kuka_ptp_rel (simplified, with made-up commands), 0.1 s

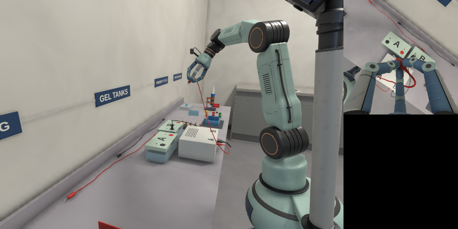R joints 58 4 83 42 83 22, 378 -289 433, 50 23 -84, 17 -97 -17, 8, tips 0 -10 143, 13 5 144, -12 4 144. Torso joints 220. Base. Camera 163 737 542, 28 -91 -29, -95 -31 3

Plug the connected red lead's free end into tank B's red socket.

PTP_REL {A1 0.69, A2 1.17, A3 -2.26, A4 -1.05, A5 -0.06, A6 -1.17}
GRIP(0.0)
SET_middle({middle_x 1.0, middle_y 0.1, middle_z -0.1})
